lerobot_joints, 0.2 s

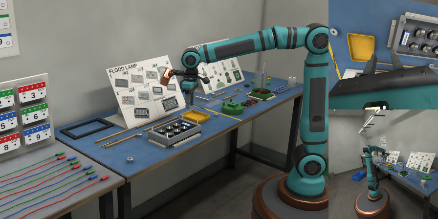R joints -36 0 106 0 74 17, 534 347 107, 0 1 -100, -33 94 1, 38. Base. Camera -501 1696 730, 62 -70 -36, -75 -66 1
{"j1.pos": -36.2, "j2.pos": -0.2, "j3.pos": 105.6, "j4.pos": 0.3, "j5.pos": 74.4, "j6.pos": 16.9, "grip.pos": 35, "forward.pos": 0.0, "left.pos": 0.0, "turn_left.pos": 0.0}

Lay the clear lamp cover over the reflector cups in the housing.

{"j1.pos": -29.6, "j2.pos": -3.5, "j3.pos": 109.1, "j4.pos": -0.2, "j5.pos": 74.2, "j6.pos": 14.4, "grip.pos": 35, "forward.pos": 0.0, "left.pos": -0.1, "turn_left.pos": 0.0}
